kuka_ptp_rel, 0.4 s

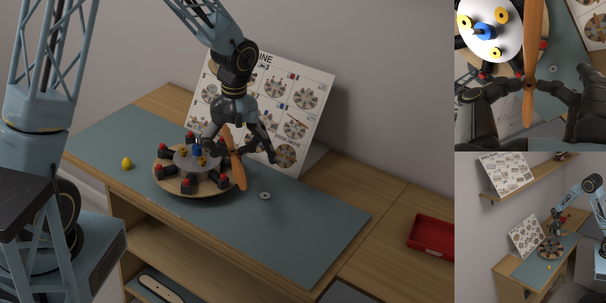R joints 17 19 -13 123 6 38 29, 521 -242 1044, 0 -1 -100, 47 -88 1, 23, tips 0 -26 158, 30 95 176, 0 20 159, -30 94 176. Torso joints 560. Base. Camera -526 -553 1844, 77 24 -59, 31 -95 1

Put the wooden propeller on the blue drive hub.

PTP_REL {A1 -2.73, A2 -3.72, A3 7.99, A4 -0.10, A5 -4.26, A6 3.22, A7 -18.78}
GRIP(8.6)
